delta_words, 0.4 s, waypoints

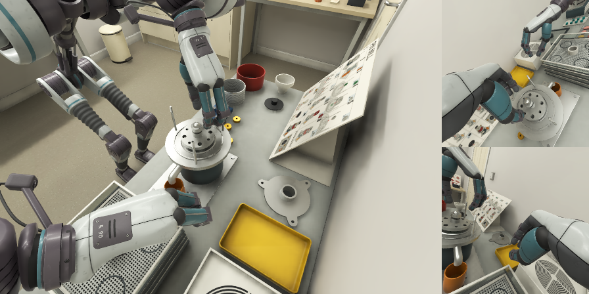R -62 360 135, 36 88 32, 89 -43 16, 15, tips 21 40 153, 30 75 154, 6 75 154. L -38 320 369, 1 100 -1, -53 1 85, 51, tips 21 -22 154, 33 -93 155, 9 -94 155. Base. Camera 540, 0 77 63, 100 -1 0

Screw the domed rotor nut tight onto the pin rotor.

R right 0t500500500i500500500m500500500 L left 2 up 1 near 7 ccw 9 close 10t500494500i500504500m500506500 B500500500
